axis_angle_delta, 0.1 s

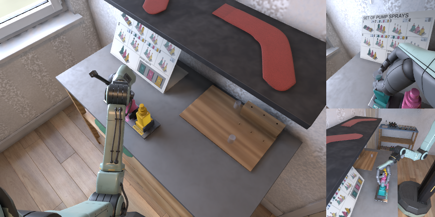R 399 553 167, -26 64 -73, 93 38 1, 11, tips 20 36 149, 21 79 150, 9 53 80, -13 50 71. Base. Camera 237 -91 888, 30 46 -83, 83 -56 -1

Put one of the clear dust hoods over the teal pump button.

position: 0.0 0.0 -0.2; rotation: 0.00 -0.01 -1.00 3.6; gripper: 0.0; thumb: 0.1 0.5 -0.1; index: 0.0 -0.5 -0.1; middle: 0.0 0.0 0.0; ring: 0.0 0.0 0.0
base: 0.0 0.0 0.0
